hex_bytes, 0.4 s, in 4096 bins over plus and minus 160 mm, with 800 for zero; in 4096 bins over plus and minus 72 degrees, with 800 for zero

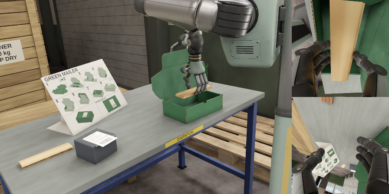R 162 315 1562, -48 87 -15, 74 31 -59, 75, tips 0 -47 145, 23 46 147, 0 46 147, -23 46 147. L 207 414 1255, -3 100 4, -59 -5 80, 50, tips 0 39 144, 23 -29 146, 0 -28 146, -23 -28 146. Base. Camera 541, -3 33 94, 100 8 0

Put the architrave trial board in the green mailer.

8037FC80380080080066A8008008008008008008008008008008008007F7865B7A8458027FFB91800800800800800800800800800800800800800800800
